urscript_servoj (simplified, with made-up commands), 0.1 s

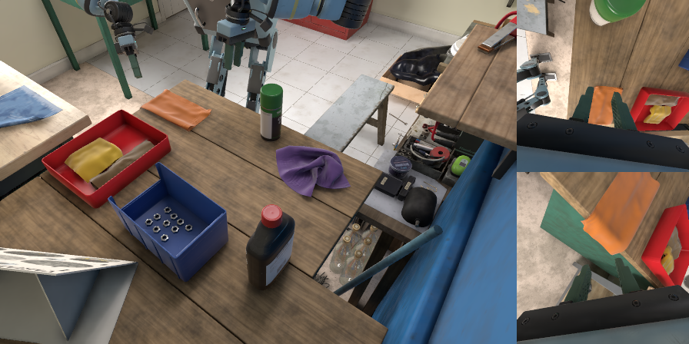R joints 116 60 -111 135 46 -46 -38, 440 -160 63, 44 42 -80, 63 49 60, 41. L joints 114 55 -72 120 89 -94 138, 468 232 206, 19 -10 -98, 94 -26 21, 31. Torso joints 402. Base. Camera 1273 636 750, -61 -25 -75, -37 93 -1
right: servoj([2.0167, 1.0492, -1.9420, 2.3481, 0.7970, -0.7956, -0.6674])
right: rq_move(160)
left: servoj([1.9901, 0.9683, -1.2623, 2.0961, 1.5503, -1.6425, 2.4167])
left: rq_move(184)
set_torso([0.402])
set_base([0.000, 0.000, 0.0000])

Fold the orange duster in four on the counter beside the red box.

right: servoj([1.9990, 1.1114, -1.9730, 2.3195, 0.7794, -0.6279, -0.8145])
left: servoj([2.0422, 0.9664, -1.2401, 2.0075, 1.6348, -1.7455, 2.3441])
set_base([0.000, 0.000, 0.0003])
